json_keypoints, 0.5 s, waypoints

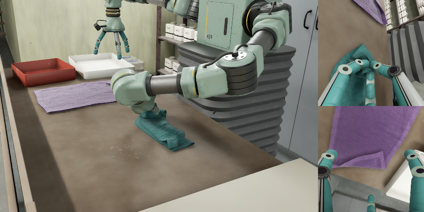R 413 -297 158, 0 0 -100, -9 -100 0, 142, tips 0 -83 146, 71 41 147, -71 41 146. L 429 91 58, -57 -62 -53, -36 -39 85, 5, tips 0 6 147, 10 -7 147, -10 -8 146. Base. Camera 848 959 440, -43 -82 -37, -89 46 2
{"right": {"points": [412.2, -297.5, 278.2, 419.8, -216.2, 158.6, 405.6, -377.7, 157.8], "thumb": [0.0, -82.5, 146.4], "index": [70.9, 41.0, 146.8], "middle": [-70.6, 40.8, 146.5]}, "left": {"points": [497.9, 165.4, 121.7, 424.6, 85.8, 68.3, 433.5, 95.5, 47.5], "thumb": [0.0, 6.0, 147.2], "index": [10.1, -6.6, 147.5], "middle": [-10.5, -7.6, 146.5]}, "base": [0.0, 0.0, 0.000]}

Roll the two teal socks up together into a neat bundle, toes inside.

{"right": {"points": [412.1, -298.2, 278.0, 419.6, -216.8, 158.5, 405.5, -378.3, 157.5], "thumb": [0.0, -82.6, 147.2], "index": [71.0, 41.1, 147.0], "middle": [-70.7, 40.9, 146.4]}, "left": {"points": [519.6, 189.5, 76.3, 441.5, 102.3, 48.1, 445.7, 107.0, 29.1], "thumb": [0.0, -7.1, 140.1], "index": [-6.3, 2.9, 137.6], "middle": [4.1, 2.5, 137.9]}, "base": [0.5, -0.1, 0.000]}
